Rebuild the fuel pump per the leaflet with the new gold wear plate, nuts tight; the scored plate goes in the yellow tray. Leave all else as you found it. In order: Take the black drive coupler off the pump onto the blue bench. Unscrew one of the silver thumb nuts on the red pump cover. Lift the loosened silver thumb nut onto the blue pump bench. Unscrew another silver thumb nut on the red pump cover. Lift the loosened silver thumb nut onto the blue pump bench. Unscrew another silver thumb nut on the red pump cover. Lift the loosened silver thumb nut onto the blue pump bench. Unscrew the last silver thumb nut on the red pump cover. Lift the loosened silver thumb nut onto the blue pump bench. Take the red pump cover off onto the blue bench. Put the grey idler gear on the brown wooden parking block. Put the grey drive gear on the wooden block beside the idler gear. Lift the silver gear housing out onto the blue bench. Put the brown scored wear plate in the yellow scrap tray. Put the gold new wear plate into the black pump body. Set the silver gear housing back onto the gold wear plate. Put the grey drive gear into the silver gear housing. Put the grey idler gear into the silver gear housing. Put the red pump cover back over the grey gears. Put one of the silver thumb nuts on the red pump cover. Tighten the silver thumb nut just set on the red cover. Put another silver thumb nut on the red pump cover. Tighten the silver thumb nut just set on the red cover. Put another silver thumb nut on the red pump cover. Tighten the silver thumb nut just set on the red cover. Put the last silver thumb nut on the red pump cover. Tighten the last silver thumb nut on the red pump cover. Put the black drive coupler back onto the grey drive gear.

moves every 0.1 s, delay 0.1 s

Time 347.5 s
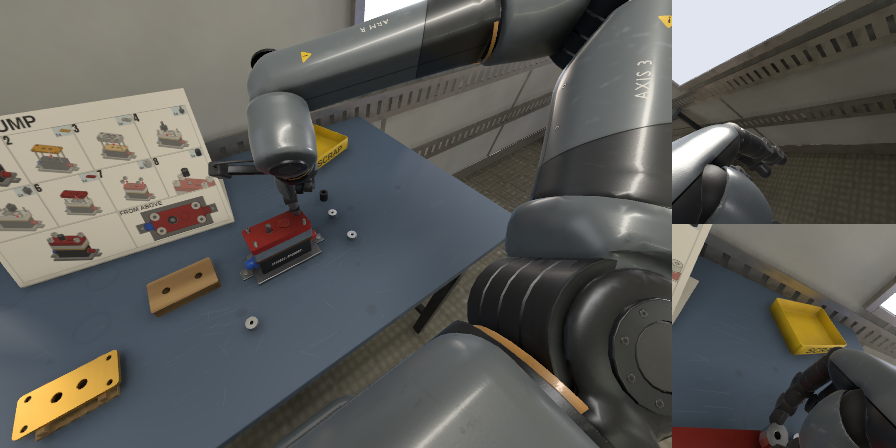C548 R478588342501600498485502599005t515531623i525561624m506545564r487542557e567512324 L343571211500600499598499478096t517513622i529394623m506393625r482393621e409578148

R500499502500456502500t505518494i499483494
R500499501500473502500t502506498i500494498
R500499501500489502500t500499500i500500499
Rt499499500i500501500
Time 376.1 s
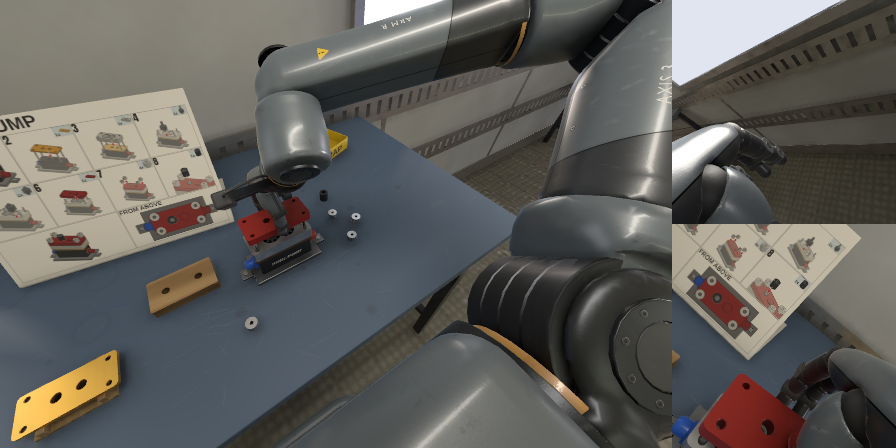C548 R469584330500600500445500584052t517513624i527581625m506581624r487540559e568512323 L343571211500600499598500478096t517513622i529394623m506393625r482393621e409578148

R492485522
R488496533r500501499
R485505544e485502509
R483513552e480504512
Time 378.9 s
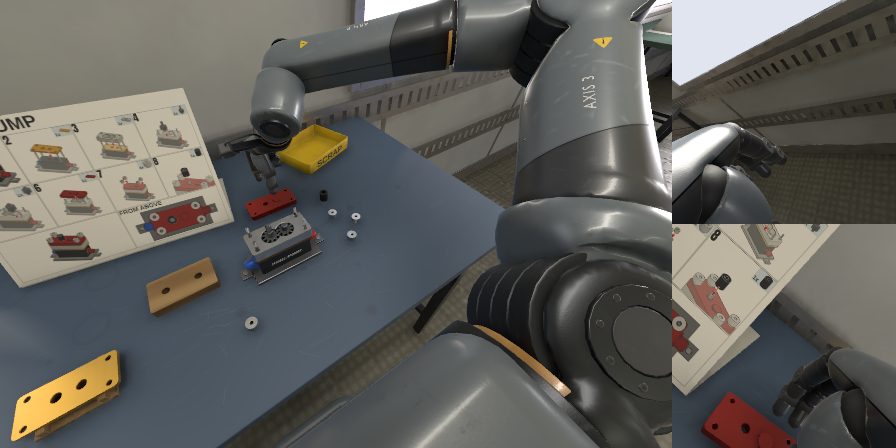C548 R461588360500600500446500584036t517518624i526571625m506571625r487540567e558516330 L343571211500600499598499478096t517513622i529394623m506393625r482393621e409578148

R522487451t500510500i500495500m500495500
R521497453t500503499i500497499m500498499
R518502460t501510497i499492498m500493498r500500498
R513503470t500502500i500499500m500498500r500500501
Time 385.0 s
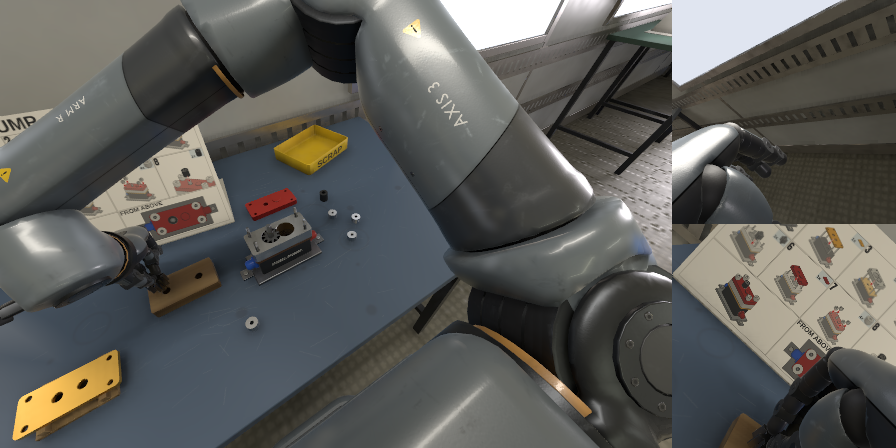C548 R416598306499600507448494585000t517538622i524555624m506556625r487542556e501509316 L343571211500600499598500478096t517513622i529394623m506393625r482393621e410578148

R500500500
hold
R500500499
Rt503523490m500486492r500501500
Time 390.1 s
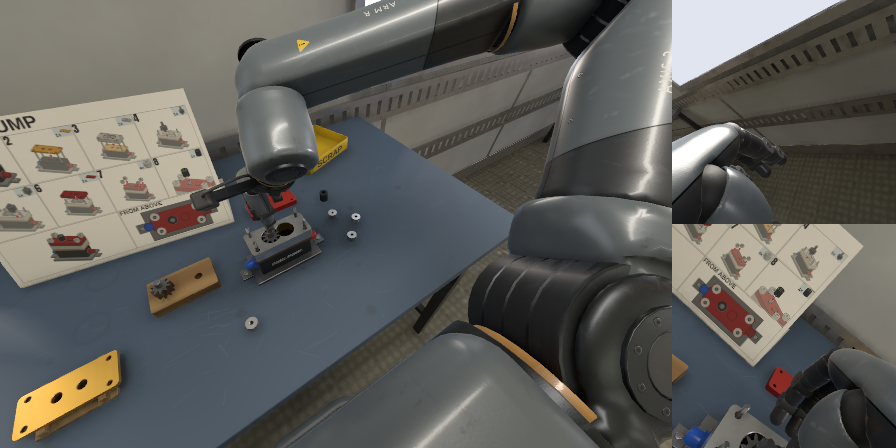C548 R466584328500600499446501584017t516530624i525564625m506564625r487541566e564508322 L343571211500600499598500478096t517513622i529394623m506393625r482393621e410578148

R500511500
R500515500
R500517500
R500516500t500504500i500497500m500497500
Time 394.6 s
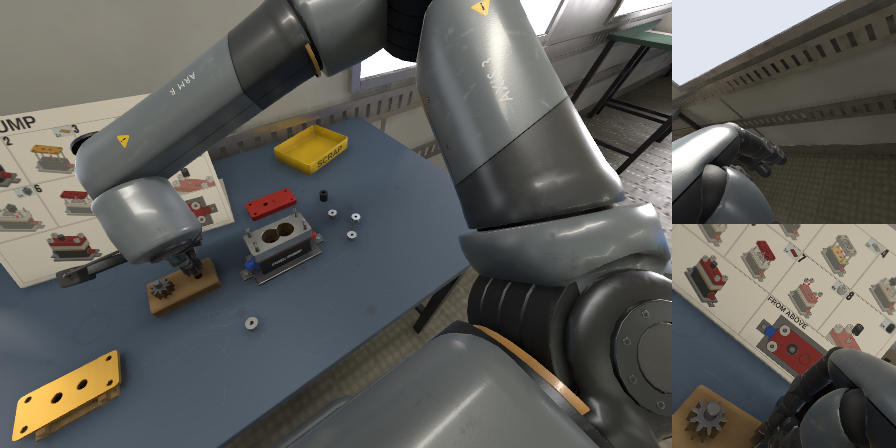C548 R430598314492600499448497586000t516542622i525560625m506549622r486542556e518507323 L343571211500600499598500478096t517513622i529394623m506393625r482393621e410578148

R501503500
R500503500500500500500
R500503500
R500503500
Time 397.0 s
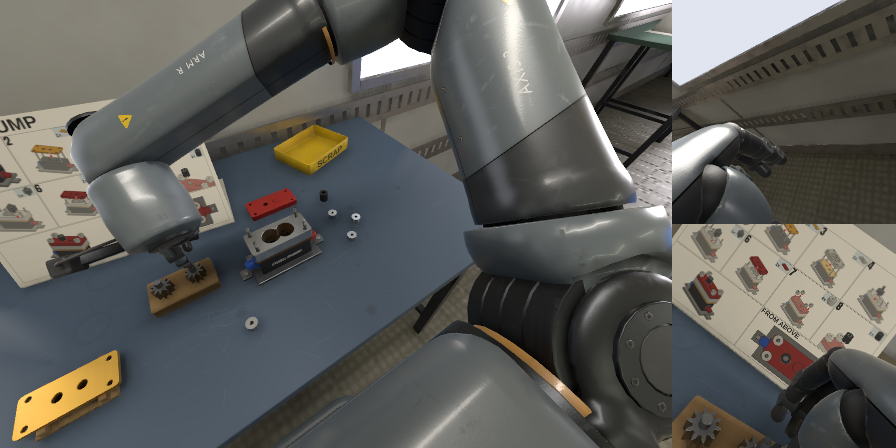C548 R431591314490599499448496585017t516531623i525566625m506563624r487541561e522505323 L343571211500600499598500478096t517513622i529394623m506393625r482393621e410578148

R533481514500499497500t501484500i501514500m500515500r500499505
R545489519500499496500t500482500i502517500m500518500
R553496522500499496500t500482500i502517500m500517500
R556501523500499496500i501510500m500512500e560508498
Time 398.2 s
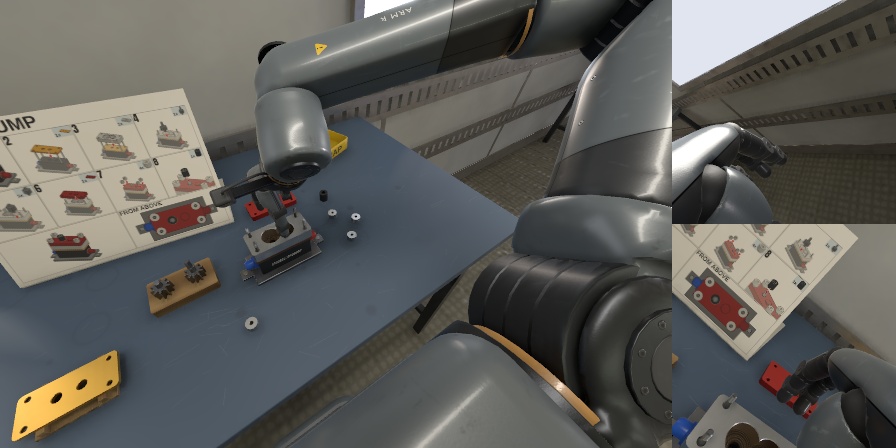C548 R470585330500600499446501584068t516504623i527589625m506589624r487540567e568508321 L343571211500600499598500478096t517513622i529394623m506393625r482393621e410578148

R500503500
R500508500
R500515499
R500521500501500500500
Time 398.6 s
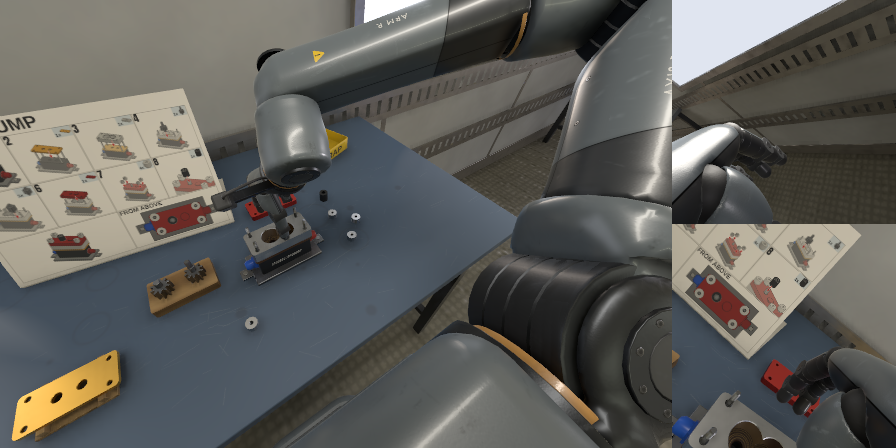C548 R469587330500600499446501584068t516504623i527589625m506589624r487540567e567508322 L343571211500600499598500478096t517513622i529394623m506393625r482393621e410578148

R500523500
R500522500t500504500i500498500m500497500
R500515500t500506500i499492500m500492500
R500507500i499489500m500489500
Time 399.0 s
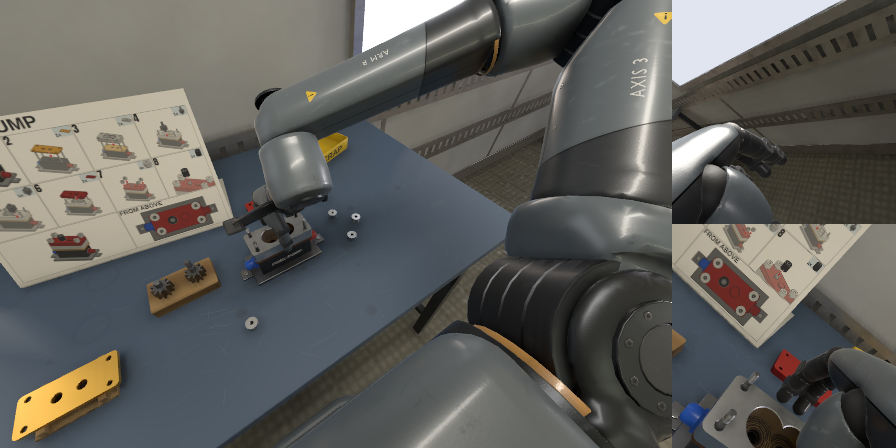C548 R469597330500600500446500584066t516506623i527588625m506588624r487540567e563510324 L343571211500600499598500478096t517513622i529394623m506393625r482393621e410578148

R500502500t500505500i500495500m500495500
Rt500504500i500501500m500501500
R500500499500499500500t501505500i500498500m500498500
R500500500t501514499i499492499m500492499r500500498
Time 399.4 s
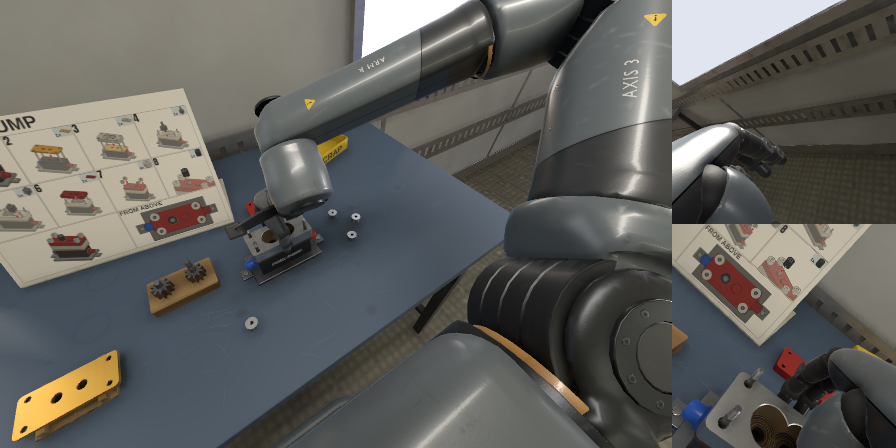C548 R469598330500600500446500584056t516510623i527583625m506583625r487540567e562510325 L343571211500600499598500478096t517513622i529394623m506393625r482393621e410578148

Rt502523497i499486498m500486497r500500497
Rt502526496i499486498m500486497
R500498500t502527495i499485498m500486497r500500497
R501491500m500486497r500500497
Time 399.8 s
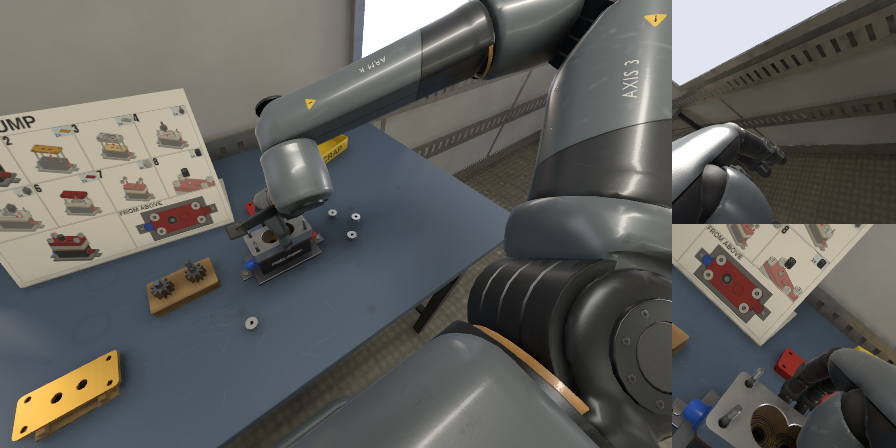C548 R469598330500600500445500584052t516512623i527580624m506580624r487540564e562511325 L343571211500600499598500478096t517513622i529394623m506393625r482393621e410578148

R501482500t502527495
R500474499r500500497
R500470499500501500500e511493491
R501468498500503500500e510492490
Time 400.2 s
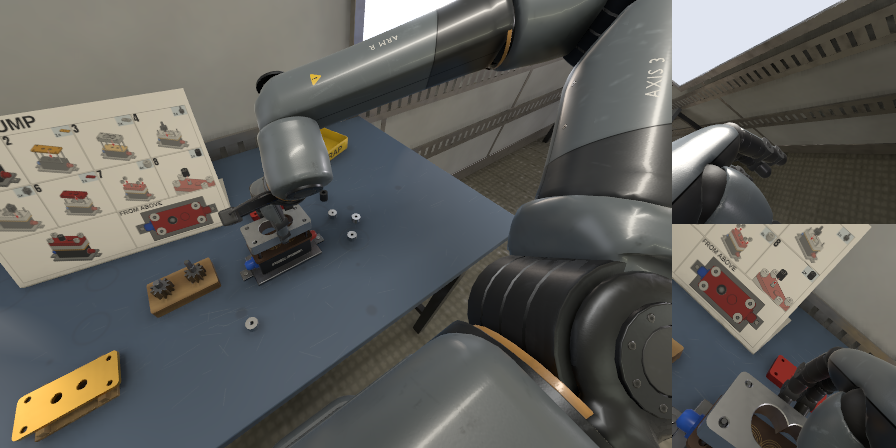C548 R469590330500600500445500584052t516512623i527580625m506581625r487540560e565510323 L343571211500600499598500478096t517513622i529394623m506393625r482393621e410578148

R503470495500506500500r500501498e507492491
R507479489500515500500t503525496r500501498e497488493
R511489483500526500500e484484495
R515498475500538500500t503524496i499487498m500487497r500501498e469479497
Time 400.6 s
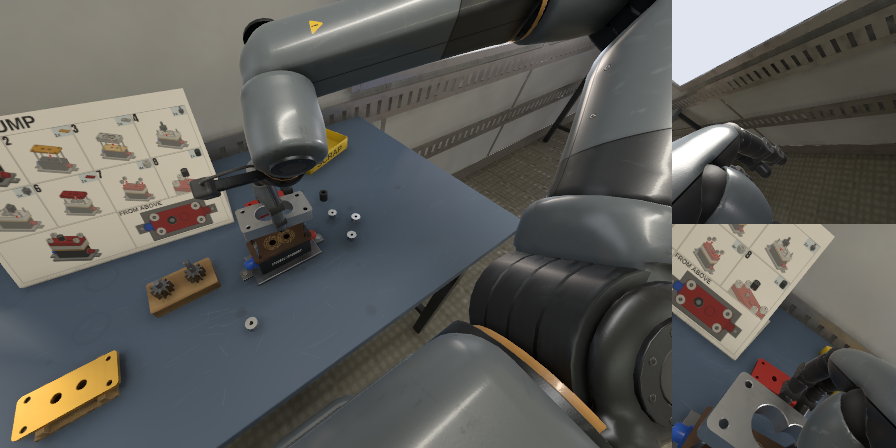C548 R471580327500600500460500592052t516512623i527580625m506581625r487541558e567506319 L343571211500600499598500478096t517513622i529394623m506393625r482393621e409578148

R519503469499548500500e456476496
R522507466500552499500t503523496r500501499e449477495
R522509467500552499500i499488499m500488497r500501500e450485496
R520518470500548499500t502523497e454494499
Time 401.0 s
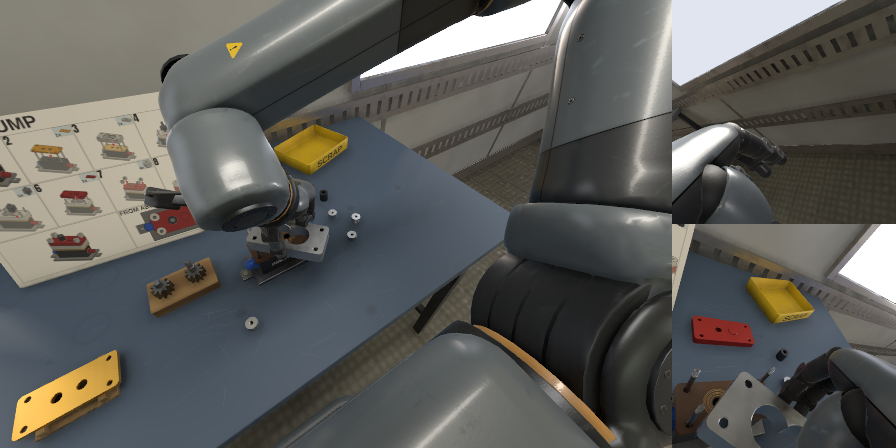C548 R480581314499600500529501596052t516511623i527580624m506580625r487542556e551497318 L343571211500600499598500478096t517513622i529394623m506393625r482393621e410578148

R518529474500542499500e457502503
R515542479500535499500t502525496i499487498m500488497e457511508
R511549483500527500500e459518511
R508548489499517500500t502527496i499487498m500487497e465521510
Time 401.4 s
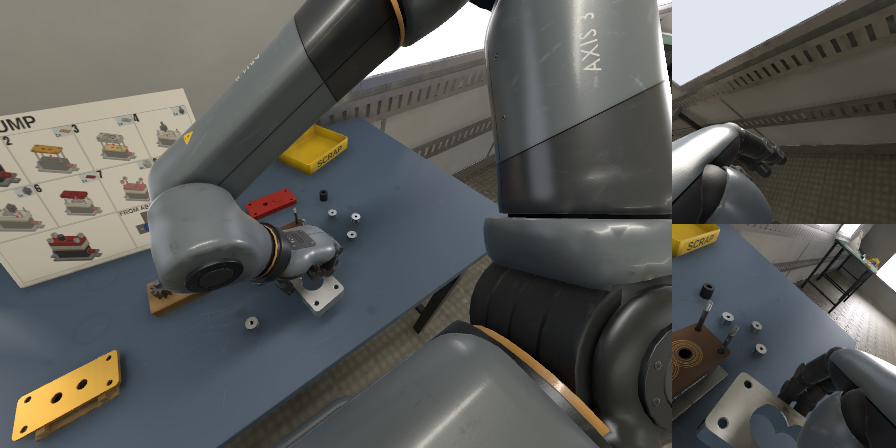C548 R487596303499600501577500564052t516511624i527580625m506580624r486543557e532497319 L343571211500600499598500478096t517513622i529394623m506393625r482393621e410578148

R505542494499509500500t502520497i499490499m500490498
R502530498t501507500i500497500m500497500
R501519499t500499500i500501500m500501500
R500509500t500499500i500501500m500501500
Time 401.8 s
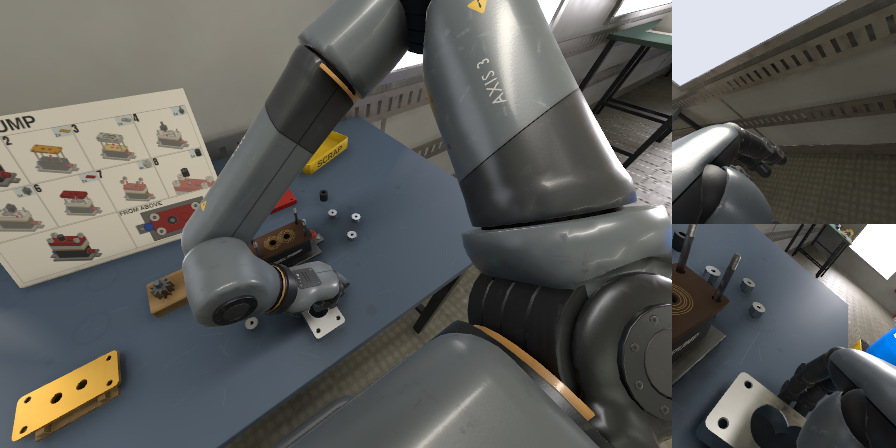C548 R488612301499600500584500554054t516510624i527581625m506581625r486543557e519505322 L343571211500600499598500478096t517513622i529394623m506393625r482393621e410578148

Rt500499500i500502500m500502500
Rt500498500i500502500m500502500
Rt500495500i501506500m500506500r500499501
Rt500494500i501507500m500507500r500499505
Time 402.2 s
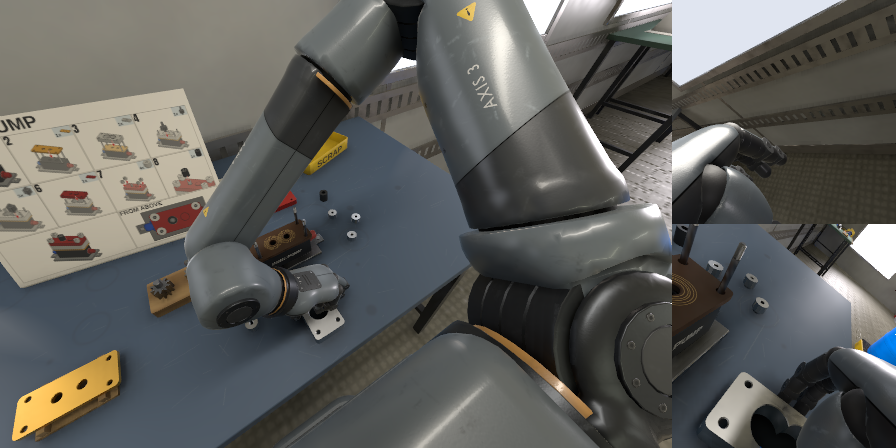C548 R488613301499600500584501554058t516508624i527583625m506583625r486543557e518507323 L343571211500600499598500478096t517513622i529394623m506393625r482393621e410578148

Rt500496500r500497507
R500498500r500498507
R500492500t501500500r500499505
R500483500500499500500r500500503
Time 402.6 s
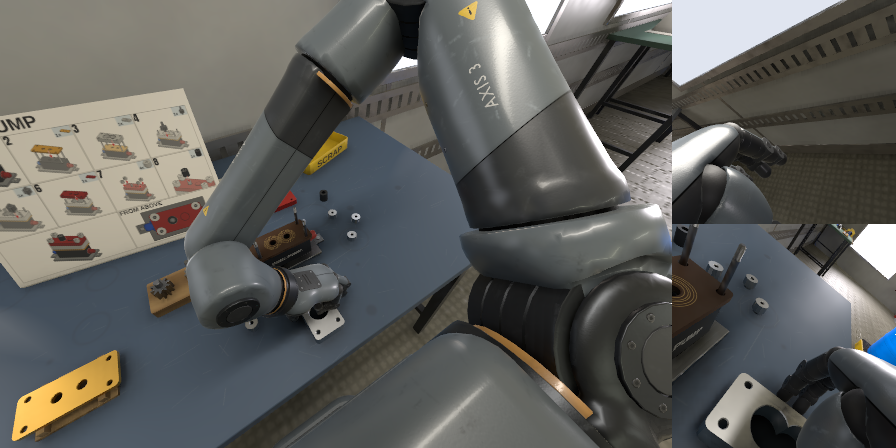C548 R488613301499600500584501554069t516503624i527589625m506589625r487540564e518506323 L343571211500600499598500478096t517513622i529394623m506393625r482393621e410578148

R500471501500497500500
R498462504500493500500r500500501
R494457510500485500500
R490458516500476500500e533482489
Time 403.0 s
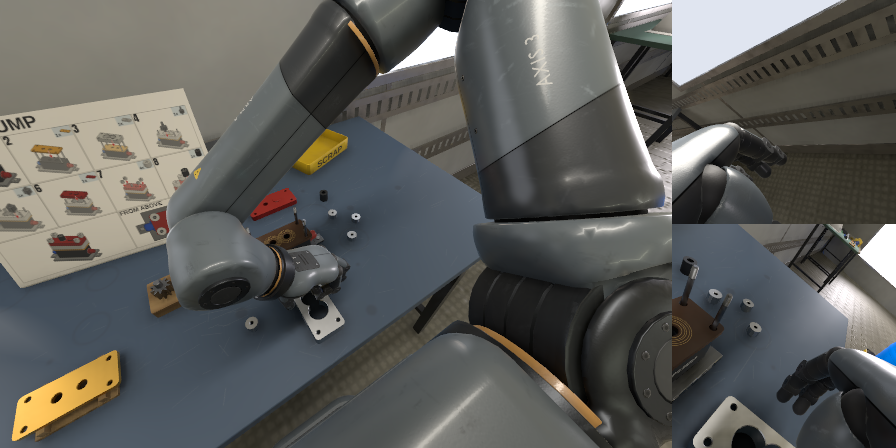C548 R487599302499600500579501561069t517504624i527589625m506589625r487540566e526501321 L343571211500600499598500478096t517513622i529394623m506393625r482393621e410578148

R486463521500467499500e535486490
R483471525501461499500e537494495
R482484528501456500500e539504501
R480494531500453500500e541511505
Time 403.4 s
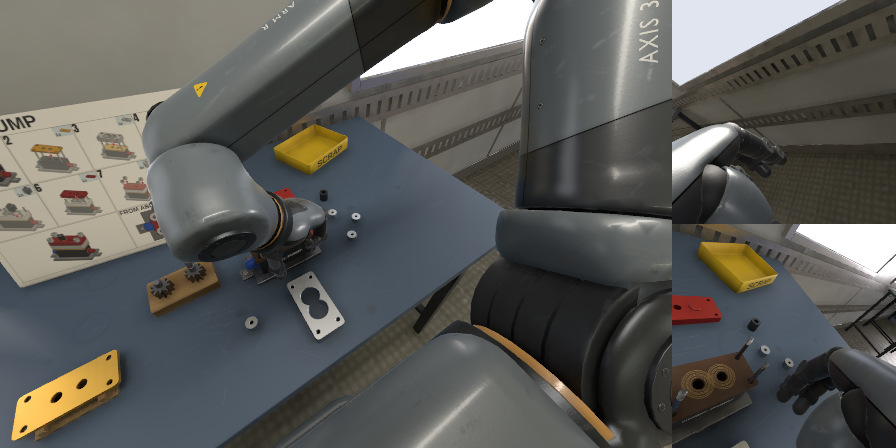C548 R481584312500600500539500592069t517504624i527589625m506589625r487540566e542495318 L343571211500600499598499478096t517513622i529394623m506393625r482393621e410578148

R480500531500453500500e542517507
R482502529500455500500e541520505
R485503525501462501500e534519503
R487502520501470501500
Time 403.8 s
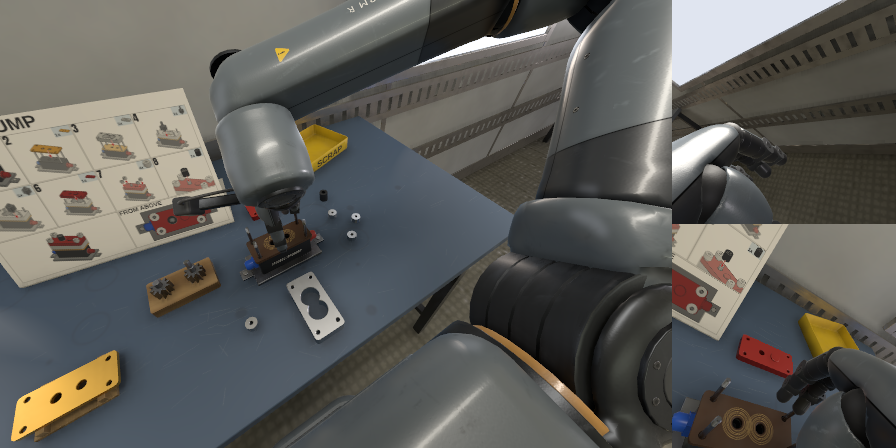C548 R473584325501600499472501596069t517504624i527589625m506589625r487540566e559502320 L343571211500600499598500478096t517513622i529394623m506393625r482393621e409578148

R491502514500478501500
R494502509500486501500
R497501504500494501500
hold
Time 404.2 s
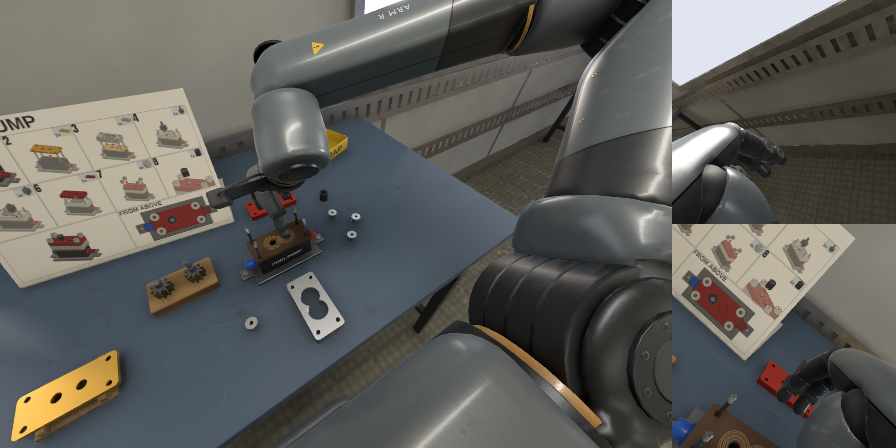C548 R469585330500600500446500584069t517504624i527589625m506589625r487540566e567507321 L343571211500600499598500478096t517513622i529394623m506393625r482393621e409578148

R500501500
hold
hold
hold
R500504499499499500500
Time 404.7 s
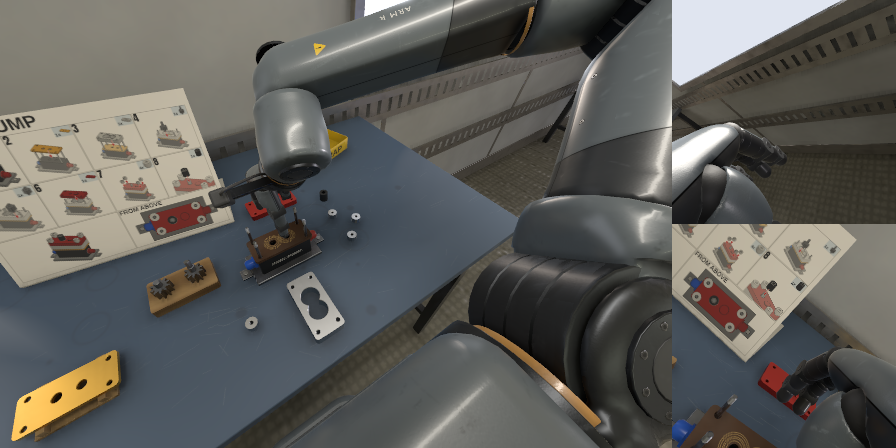C548 R469585330500600500446500584069t517504624i527589625m506589625r487540566e567508321 L343571211500600499598500478096t517513622i529394623m506393625r482393621e410578148

R500508499
R500515500
R500520500
R500522500
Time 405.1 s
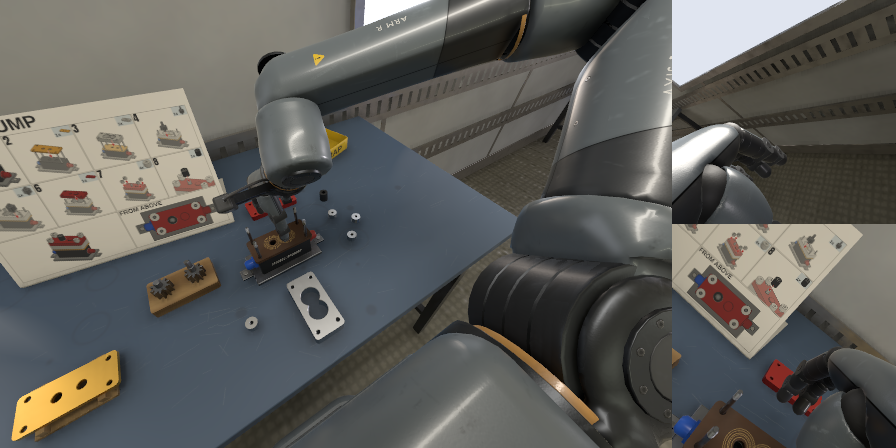C548 R469588330500600499445500584069t517504624i527589625m506589625r487540566e566509322 L343571211500600499598500478096t517513622i529394623m506393625r482393621e409578148

R500521500
R500522500e488501506
R500521500t500503500i500498500m500497500
R500514500t500509500i499492500m500492500
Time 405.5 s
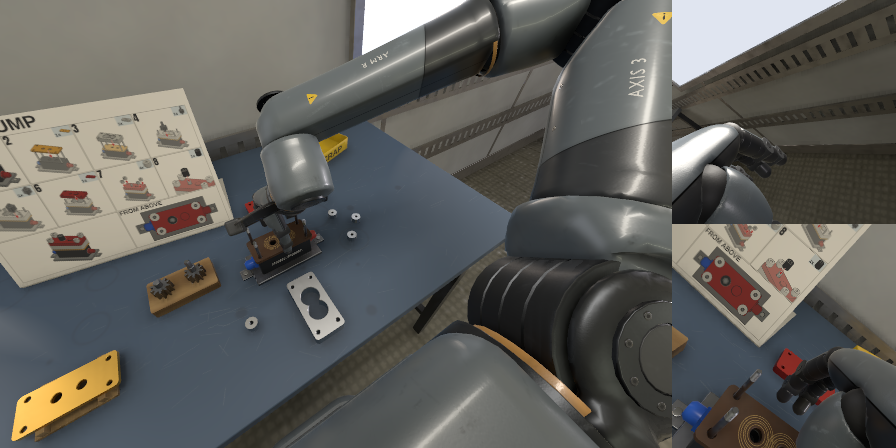C548 R469598330500600499445501584069t517504624i527589625m506589625r487540566e562510325 L343571211500600499598500478096t517513622i529394623m506393625r482393621e410578148

R500507500t500501500i500499500m500499500
Rt500506500i500497500m500497499r500500499
R501500500t500501500i500498500m500498500r500500501
Rt500504500i500496500m500495500
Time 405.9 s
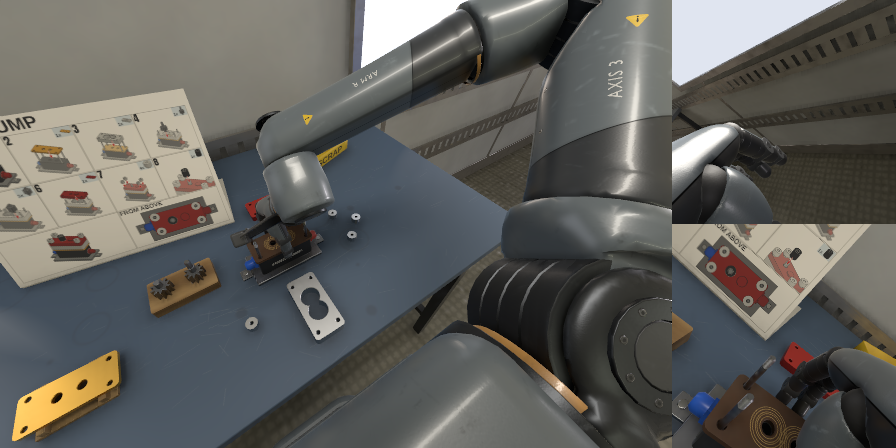C548 R469602330500600499445501584061t517508624i527586625m506586625r487540566e560511326 L343571211500600499598500478096t517513622i529394623m506393625r482393621e410578148

Rt500504500i500496500m500495500r500500501
Ri500500499m500501500
Rt500504500i500498500m500498500r500500499
R500498499t500512499i500495500m500494499r500500497
R500491500t501519498i499490500m500489498
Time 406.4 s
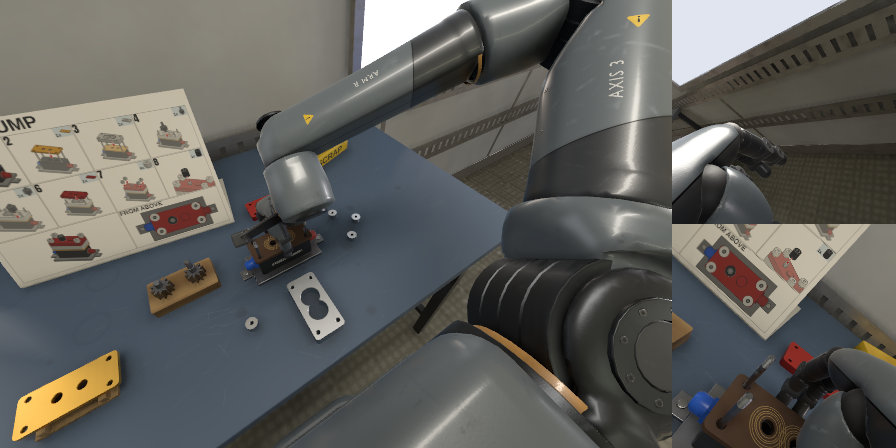C548 R469602330500600499445500584056t517511624i527583625m506583625r487540567e560511326 L343571211500600499598500478096t517513622i529394623m506393625r482393621e410578148

R500483500r500500497
R500474500t501520497i499489499m500488498r500500497
R500468500r500500497
R500468500r500500497
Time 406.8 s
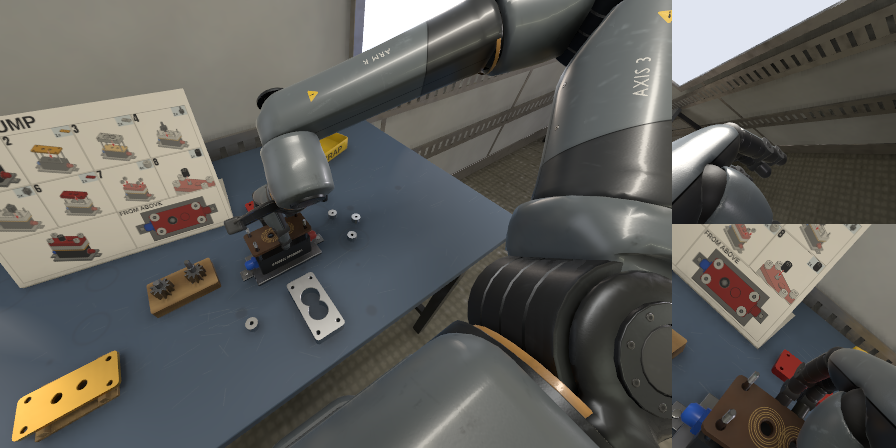C548 R469594330500600499445500584053t517512624i527582625m506582625r487540563e563510324 L343571211500600499598500478096t517513622i529394623m506393625r482393621e410578148

R500469502t502520497r500500497
R501472508
R502479517500501499500r500501497e508499494
R503490533500503500500e504501497
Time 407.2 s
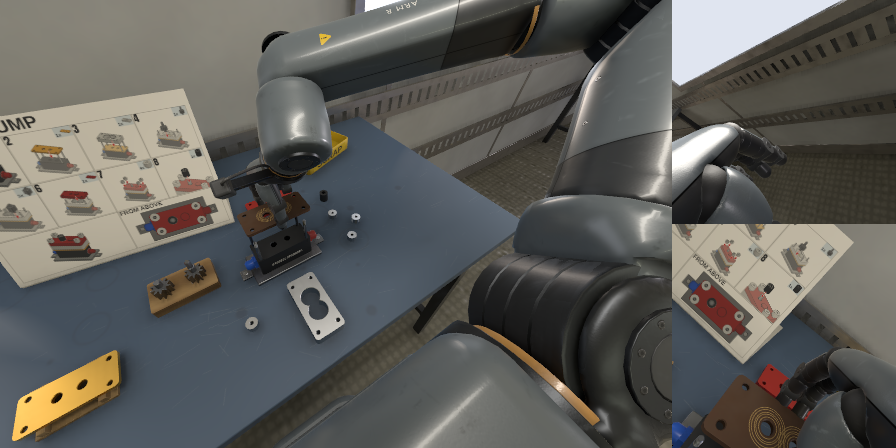C548 R470582333500600499446500584053t517512624i527581625m506582625r487540559e569509321 L343571211500600499598500478096t517513622i529394623m506393625r482393621e410578148

R504500547500505500500
R505507558500506500500r500501499
R506511564500507500500
R507514567500507500500
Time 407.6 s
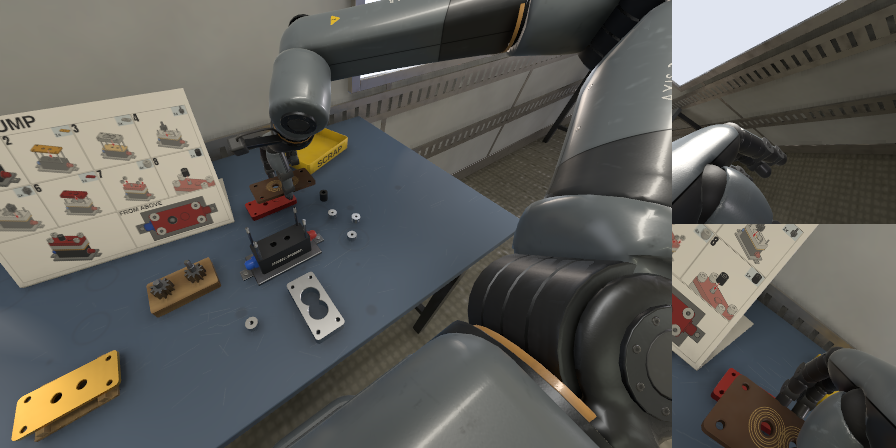C548 R472583354500600499452501588053t517512624i527581625m506582625r487541557e570511321 L343571211500600499598500478096t517513622i529394623m506393625r482393621e410578148

R506515567501507500500
R506516566501507500500e482509513
R506516565501507501500e479510514
R506516565501507501500e478514515
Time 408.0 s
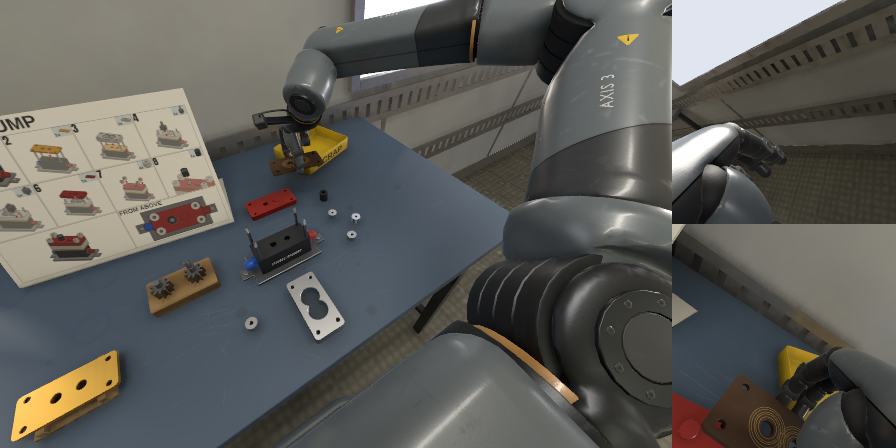C548 R474590383501600498462502592053t517512624i527581625m506582625r487542557e564515327 L343571211500600499598500478096t517513622i529394623m506393625r482393621e410578148

R506516566501507501500e475519516
R506516565501507500500
R505515562501507500500
R504513553502506501500
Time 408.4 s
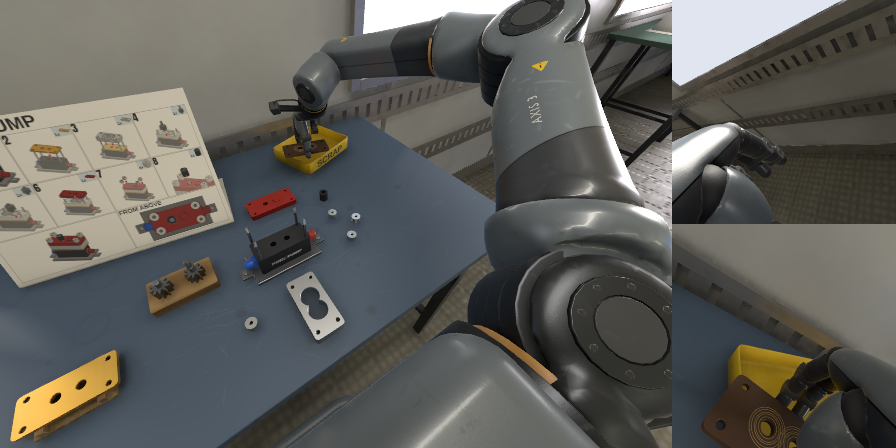C548 R477597411501600498471502596053t517512624i527581625m506582625r487542557e553523334 L343571211500600499598500478096t517513622i529394623m506393625r482393621e409578148

R503510541502504501500
R502506528501503501500
R501503518
R499500508501501500500
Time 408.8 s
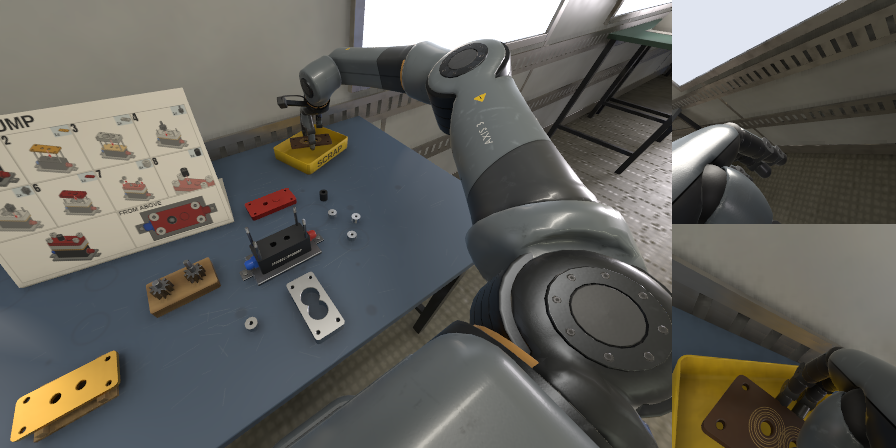C548 R479602427500600498477502597053t517512624i527581625m506582625r487542557e542534338 L343571211500600499598500478096t517513622i529394623m506393625r482393621e409578148

R499499502
hold
hold
hold
hold
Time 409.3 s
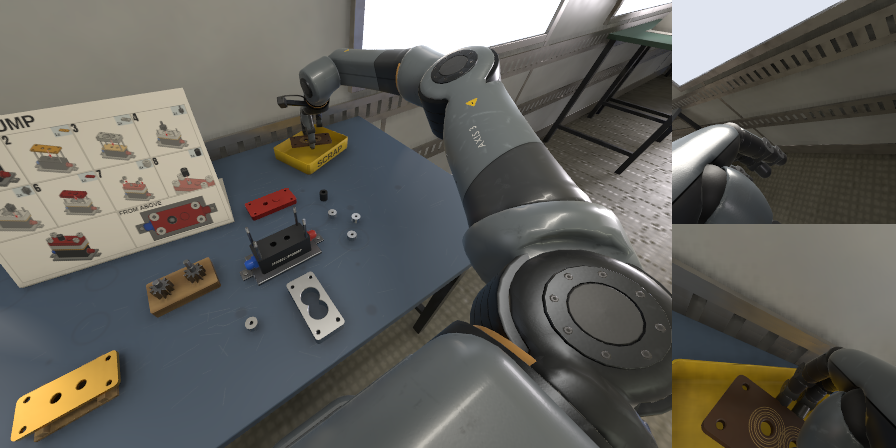C548 R479602429500600499478501597053t517512624i527581625m506582625r487542557e540536339 L343571211500600499598500478096t517513622i529394623m506393625r482393621e409578148

R500498499
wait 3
R498501505501499500500
R496506509501497500500
R497515507
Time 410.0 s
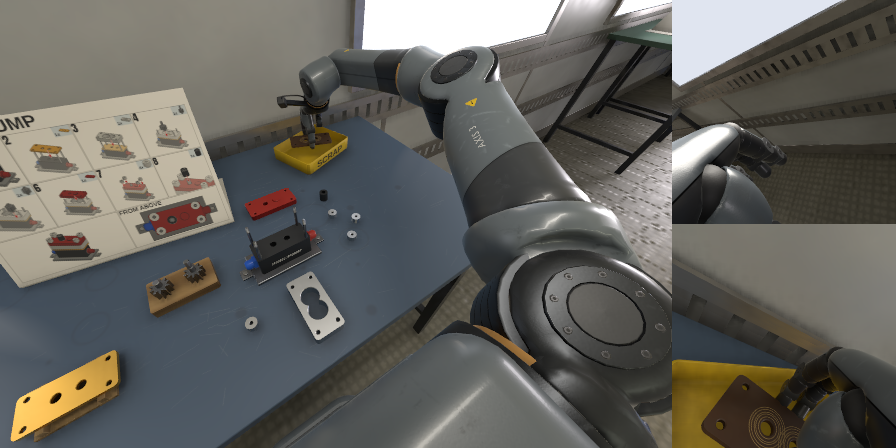C548 R478602430500600500477501597053t517512624i527581625m506582625r487542557e540537339 L343571211500600499598500478096t517513622i529394623m506393625r482393621e409578148

R499522503t501515498i499492499m500492498r500501499
R500521500t500505500i500497500m500497500r500501500
R500516499t500499500i500501500m500501500r500499500
R500508500t500499500i500502500m500502500r500499501
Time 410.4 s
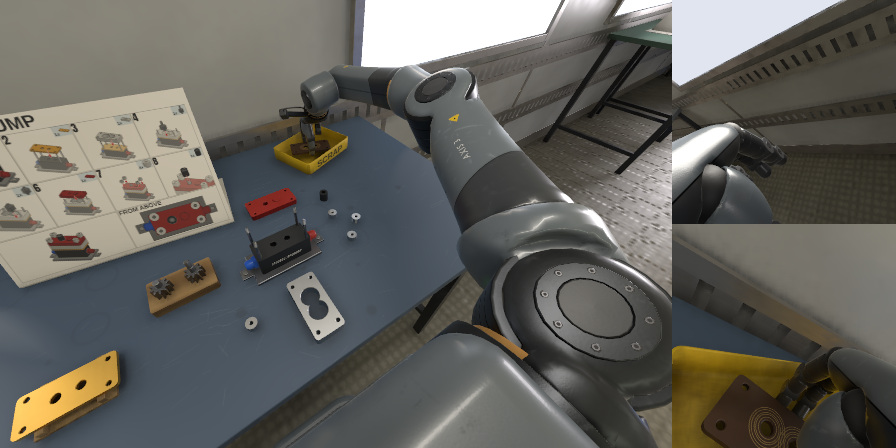C548 R478611431500600499475501597053t517512624i527581625m506582625r486543556e537543339 L343571211500600499598500478096t517513622i529394623m506393625r482393621e409578148

R500501500500499501500t500499500i500502500m500502500
R500501499t500498500i500503500m500503500
Rt500494500i501506500m500506500r500500501
Rt500494500m500506500r500499505
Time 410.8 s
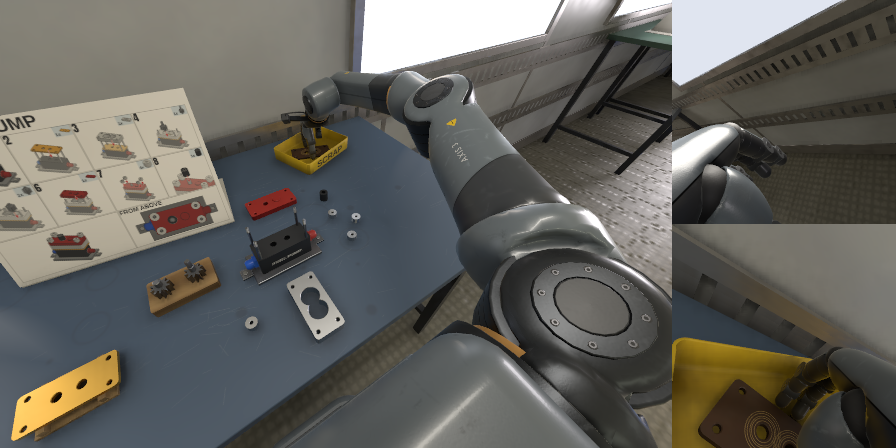C548 R477613432499600500474500597057t517510624i527584625m506584625r487542557e537544340 L343571211500600499598500478096t517513622i529394623m506393625r482393621e409578148

Rm500506500r500499505
Rm500505500r500499506
Rr500500505
Rr500500504
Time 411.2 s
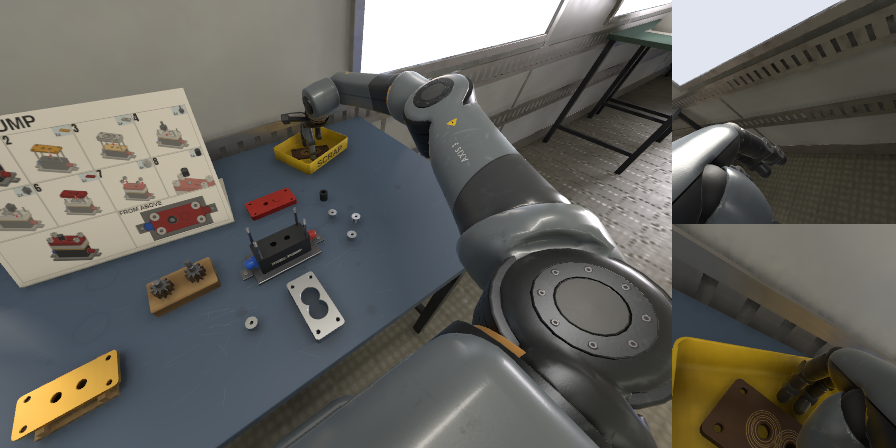C548 R477613432499600500474500597068t517505624i527589625m506589625r487540562e537544340 L343571211500600499598500478096t517513622i529394623m506393625r482393621e409578148

R500501501
Rm500501500
R500501500
Rm500500499
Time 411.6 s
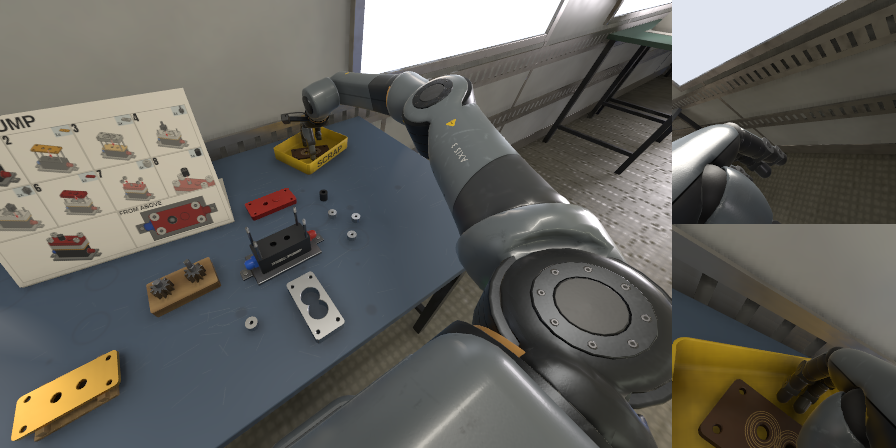C548 R477613432499600500474500597069t517504624i527589625m506591624r487540566e537545340 L343571211500600499598500478096t517513622i529394623m506393625r482393621e409578148

Rm500499500
hold
Re501502500
Rm500499500e503508501
Rm500498500e504510501
Re505510500
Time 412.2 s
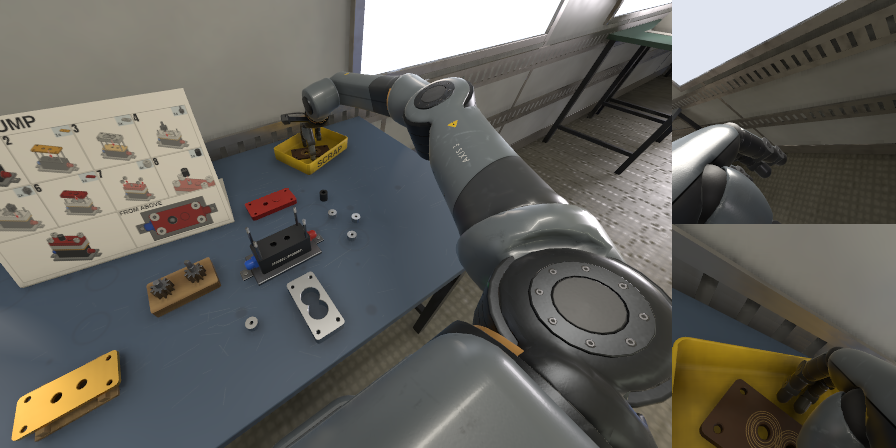C548 R477613432499600500474500597069t517504624i527589625m506591624r487540566e538546340 L343571211500600499598500478096t517513622i529394623m506393625r482393621e410578148

hold
R500497500e502506501
R500489500m500499501e503501500
R501479500
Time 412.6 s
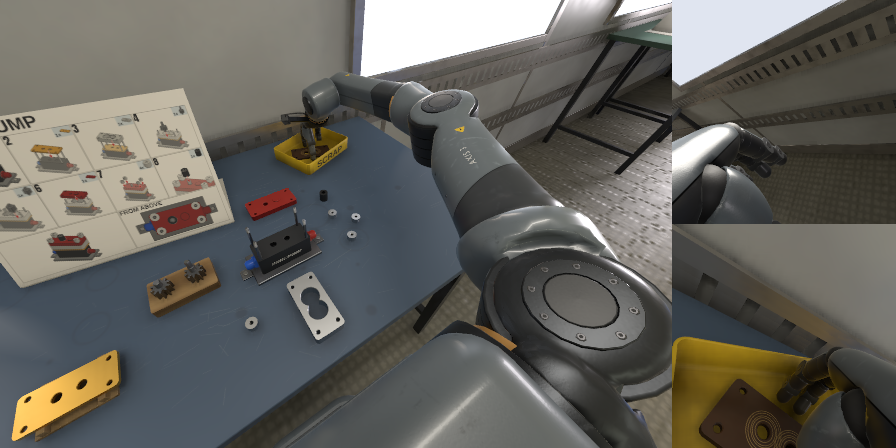C548 R477613432500600500474500597068t517504624i527589625m506589624r487540566e539549340 L343571211500600499598500478096t517513622i529394623m506393625r482393621e410578148

R500469499
R499467495m500501500
R496470488
R492476477500499499500
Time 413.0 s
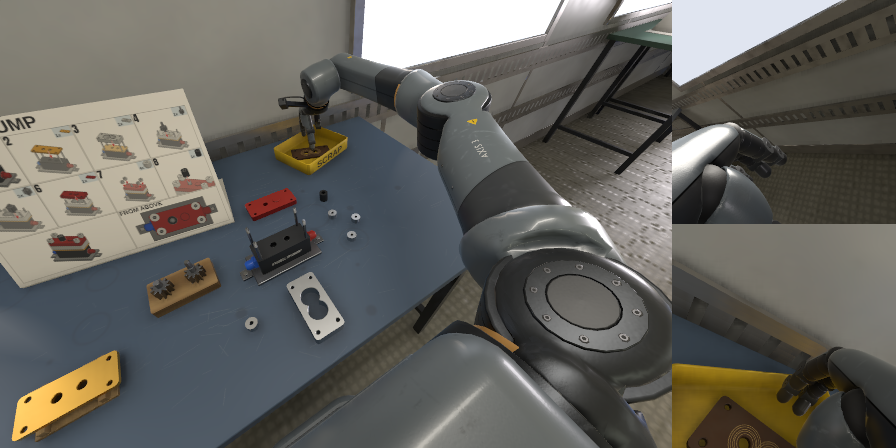C548 R477602431499600500474500597068t517504624i527589625m506589625r487540566e541545340 L343571211500600499598500478096t517513622i529394623m506393625r482393621e410578148

R487484462500498499500
R484489449500497500500
R482491441499497500500
R480491438499497500500
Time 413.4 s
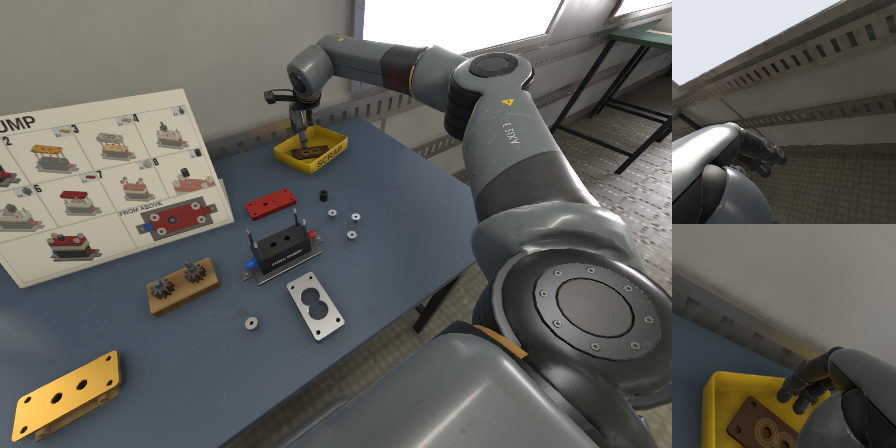C548 R472594416500600501472499596069t517504624i527589625m506590625r487541566e550536338 L343571211500600499598499478096t517513622i529394623m506393625r482393621e410578148

R479491437499497500500
R479491437499497500500
R479491436499497499500
R478491436499497499500
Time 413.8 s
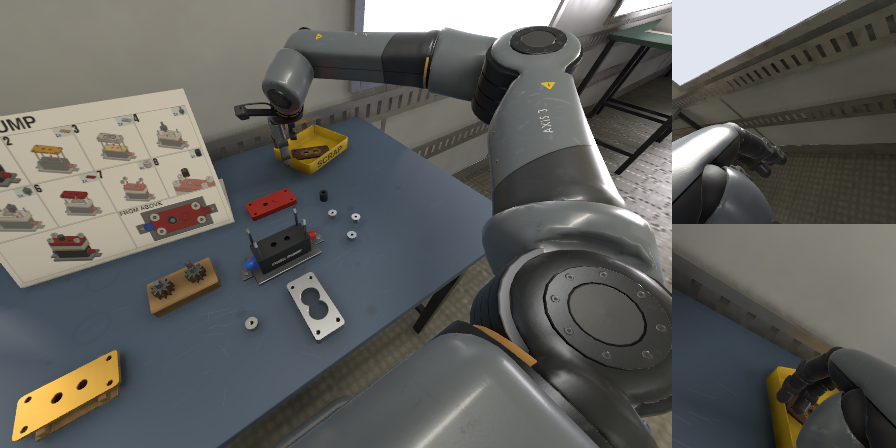C548 R463590389499600501468499595069t517504624i527589625m506590625r487541566e556529335 L343571211500600499598499478096t517513622i529394623m506393625r482393621e410578148

R476491436499497500500e489487498
R475491438499497500500e483486498
R474491439499497499500e477487499
R472492439499496499500
